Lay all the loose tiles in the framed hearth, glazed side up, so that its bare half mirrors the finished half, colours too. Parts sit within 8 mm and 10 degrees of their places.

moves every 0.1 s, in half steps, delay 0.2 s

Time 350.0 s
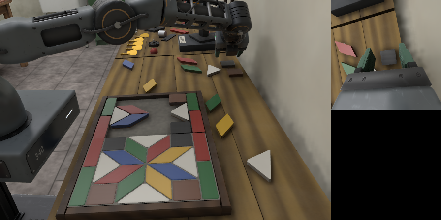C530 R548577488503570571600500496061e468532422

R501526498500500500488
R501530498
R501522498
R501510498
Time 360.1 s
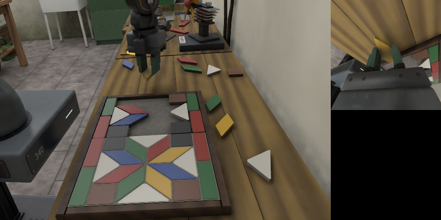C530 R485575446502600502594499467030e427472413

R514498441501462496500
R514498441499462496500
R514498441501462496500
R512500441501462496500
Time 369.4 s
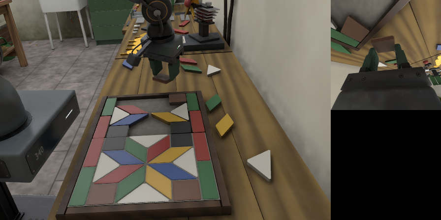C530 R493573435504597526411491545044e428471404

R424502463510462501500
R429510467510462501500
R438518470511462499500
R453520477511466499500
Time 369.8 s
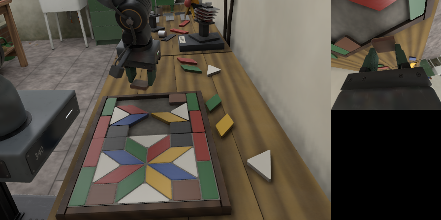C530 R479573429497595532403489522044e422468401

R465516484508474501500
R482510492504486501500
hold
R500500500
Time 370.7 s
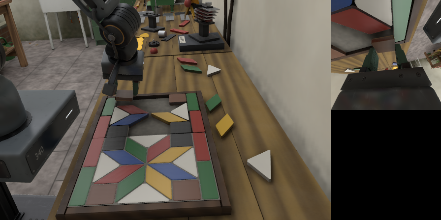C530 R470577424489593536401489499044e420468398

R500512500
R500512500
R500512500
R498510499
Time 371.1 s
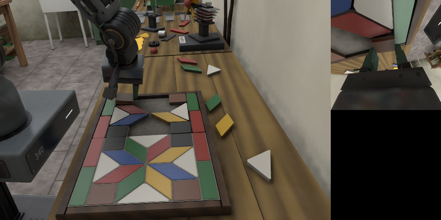C530 R469580424489593536401489499044e422468399

R496508499500500500510
R496504501500500500504
hold
R500500500
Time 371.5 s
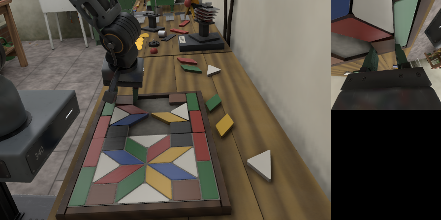C530 R469582424489593536401489499044e424469399

hold
hold
hold
hold
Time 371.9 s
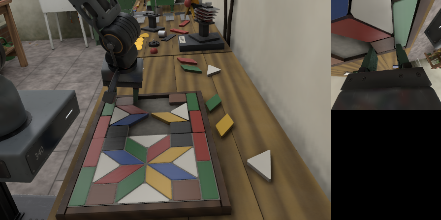C530 R469582424489593536401489499048e424469399

R500486500
R503472503500498500500
R511464517498490495500
R522468533494480492500
R534482554493472489500
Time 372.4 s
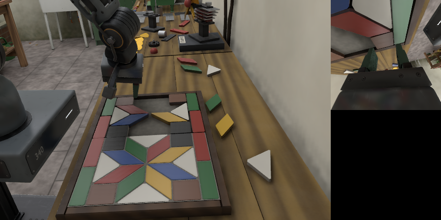C530 R469578425489593536401489498048e421468399

R546498569492468487500
R556504583493466485500
R560504590493466485500
R561502595492464487500
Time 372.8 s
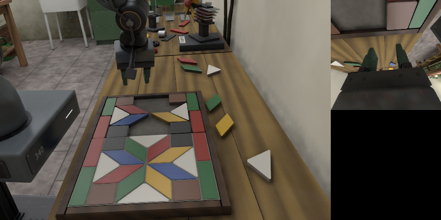C530 R477575437491595528402497478048e423469403

R561502595492464487500
R561502593492464487500
R561502593491464489500
R561502593489464490500
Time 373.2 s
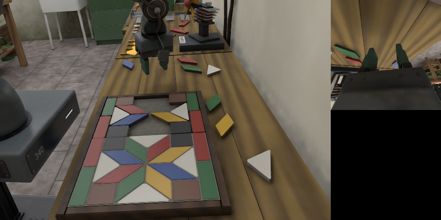C530 R491576459494598519413505451048e434477416

R561504595489464490500
R561504595491464490500
R559506592491464490500
R556512583490464492500
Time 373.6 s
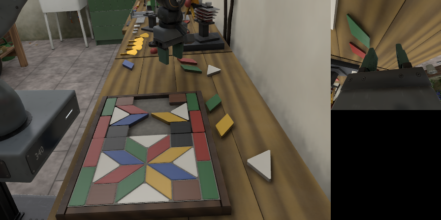C530 R501576476497599511427505432048e441486426

R549518572489464494500
R538520555491468495500
R528520541493476496500
R514512520497486497500
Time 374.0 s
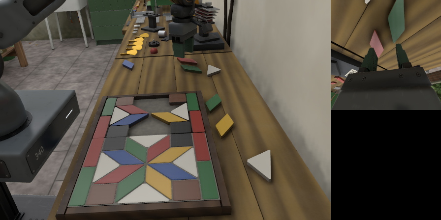C530 R513579494500600502449502414048e450509440

R506506506
R501498498500500500500
R500500500
hold
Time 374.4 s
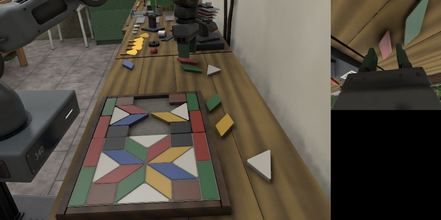C530 R515581497501600500455501411048e451514443

hold
R502512501
R504522501500500500487
R504528501
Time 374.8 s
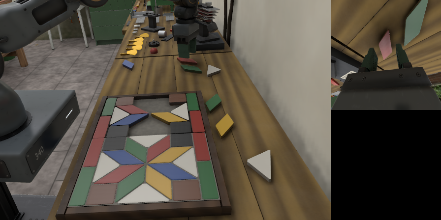C530 R515581497501600500455501411048e451515443

R503522499
R501512498
hold
hold
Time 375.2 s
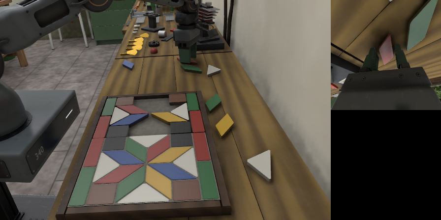C530 R515586497501600500455501411038e452518443

R500500500500500500490
hold
hold
hold
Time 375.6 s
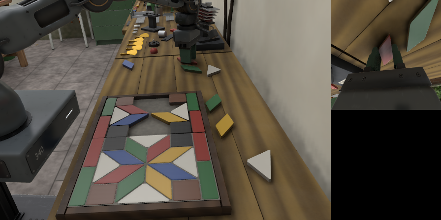C530 R515586497501600500455500411030e452518443

R500498500500500500493
R500480500500500500504
R499460497
R496446482503502499500
R492448461503504499500
R486464436503506499500
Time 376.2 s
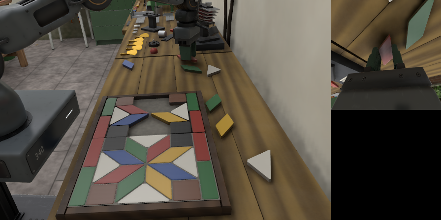C530 R515582497501600500455501411030e452516443

R482484418503508499500
R476496403503508499500
R475498394503508499500
R476500392501508498500
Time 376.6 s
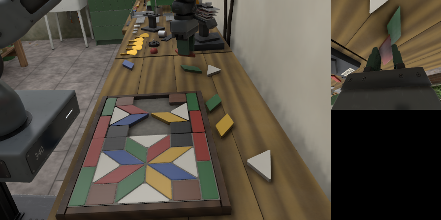C530 R512575482503600503450504413030e447495432

R476498390501508498500
R476498390503508499500
R476498392503508499500
R474500390503508499500
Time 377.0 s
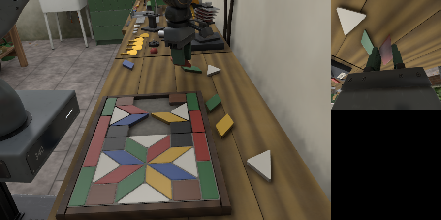C530 R508575463504600504446506416030e442485423

R474498392503508499500
R476498392503508499500
R478498393501508498500
R476500392503508499500
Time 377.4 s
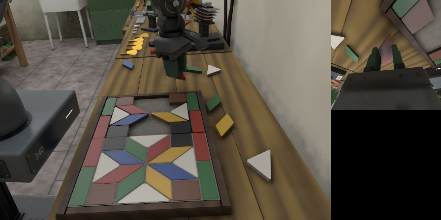C530 R503575439506600506441509420030e436477411

R476498392503508499500
R476498392503508499500
R478500393503508499500
R479510402503508499500
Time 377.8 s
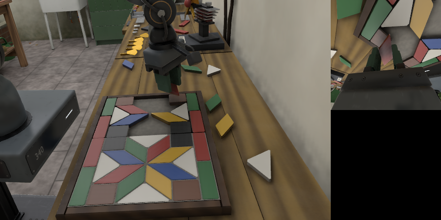C530 R499575417508599508437511423030e430472401

R482518416503508499500
R487520434501506498500
R491516452501506498500
R494510475
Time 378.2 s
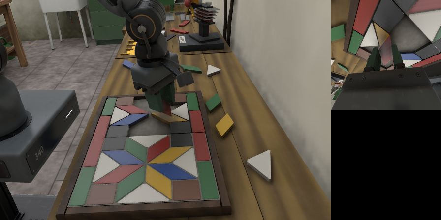C530 R494577394510599510432514428030e428470392

hold
hold
hold
R502500501501500498500
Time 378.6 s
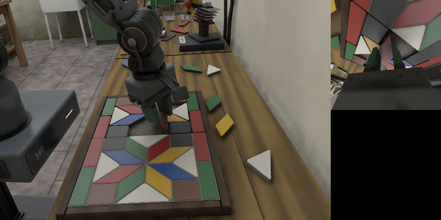C530 R493579390511599510431515429030e428471391

R502506501503500497500
R501510498504500495500
R501512498
R500510500
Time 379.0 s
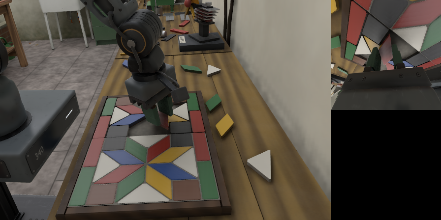C530 R493580390513599512431517430030e428471391

R499512502
R499512502
R503510503
R503506503500500500510
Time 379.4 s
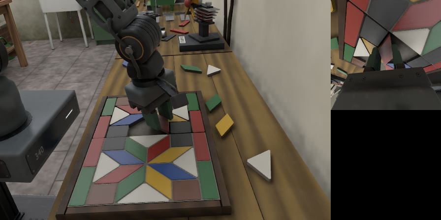C530 R493583390513598512431518430030e430472391

R504504501500500500504
hold
R500502500
hold
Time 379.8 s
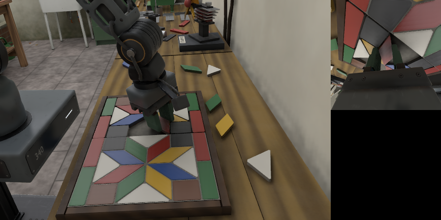C530 R494583390513598512431518430030e431472391

hold
hold
hold
R500484500
R501470503500498500513
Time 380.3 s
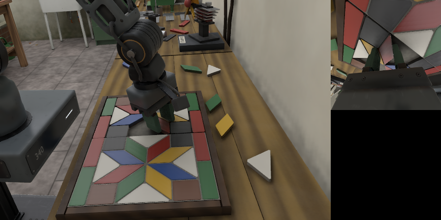C530 R494584390513598512431518430034e431472391

R506462519497496501500
R512466540497496501500
R517478567497494503500
R521492586495492502500
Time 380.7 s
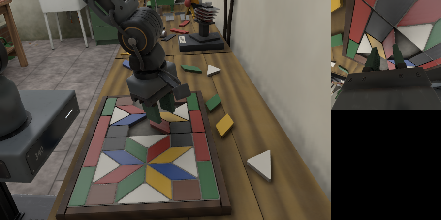C530 R494578393513599511432517428035e428471392

R526502602495490502500
R528502609497490503500
R529502613497490503500
R529502613497490503500
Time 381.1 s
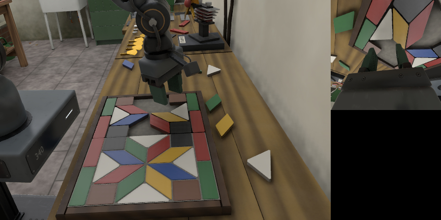C530 R500576415510599508437513423047e431472400

R531502614497490503500
R531502614497492503500
R531502614497492503500
R529502613497490503500
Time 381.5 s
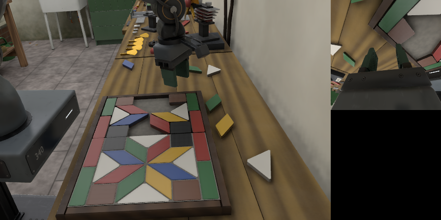C530 R505576438507600506442508419047e438478411

R529502612497490503500
R529504613497490503500
R526510602497490503500
R523516588497492503500
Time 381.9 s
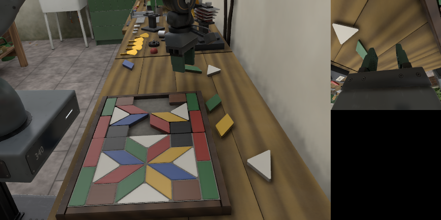C530 R511577460504600503447505415047e443485420

R519518568497494503500
R513518549497494503500
R506510525
hold
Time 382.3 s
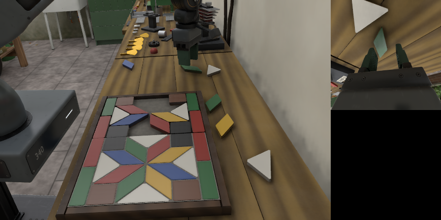C530 R515580478501600500452500412047e450500433

hold
hold
R500500500
hold
R502506501
